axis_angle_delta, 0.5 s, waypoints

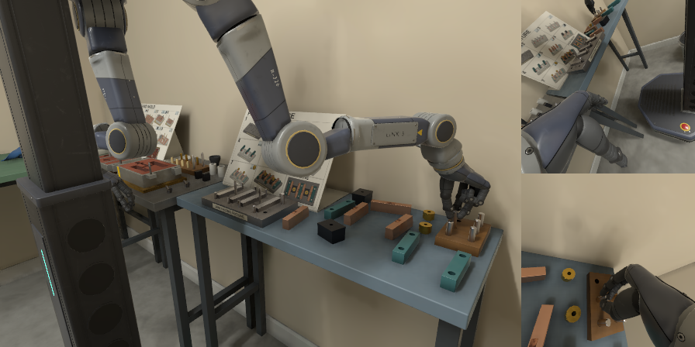R 536 -488 881, 0 0 -100, 87 -49 0, 4, tips 15 37 124, 24 55 125, 7 55 125, -10 40 58, -21 41 53. L 53 320 837, 0 0 -100, -70 71 0, 96, tips 15 12 123, 21 -106 124, 4 -106 125, -13 -107 122, -28 -104 102. Base. Camera -251 -640 1203, 68 67 -30, 69 -72 -4

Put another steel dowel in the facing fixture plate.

right position: -1.4 2.7 6.8; rotation: 0.01 0.02 1.00 0.5; gripper: 0.0; thumb: 0.1 0.8 -0.2; index: -0.1 -0.3 -0.1; middle: 0.0 -0.3 -0.1; ring: -0.1 0.2 -0.2; little: 0.0 0.1 -0.1
base: 0.0 0.0 0.0
